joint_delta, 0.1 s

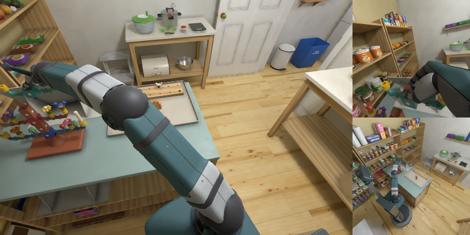R joints -33 44 59 14 64, 730 485 375, 20 78 -59, 97 -22 4, 5, tips 15 32 125, 16 59 125, 7 45 63. Torso joints 687. Base. Head -23 49. Camera 12 143 776, 61 -26 -75, -39 -92 0

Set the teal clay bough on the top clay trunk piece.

R474534434530500495t501506499i501493498m500500500 B500500500
